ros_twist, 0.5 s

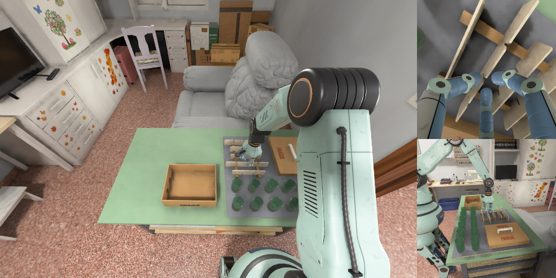R 490 31 866, -1 1 -100, 100 4 -1, 18, tips 0 -17 147, 15 8 146, -15 8 146. Base. Camera 45 214 1567, 64 4 -77, 6 -100 0

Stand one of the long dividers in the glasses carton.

twist: {linear: {x: -0.002, y: -0.002, z: -0.032}, angular: {x: 0.00, y: 0.00, z: 0.00}}
gripper: {position: 0.000}
thumb: {thumb_x: 0.000, thumb_y: 0.016, thumb_z: 0.002}
index: {index_x: -0.017, index_y: -0.009, index_z: 0.000}
middle: {middle_x: 0.017, middle_y: -0.009, middle_z: 0.000}
cmd_vel: {linear: {x: 0.000, y: 0.000}, angular: {z: 0.000}}
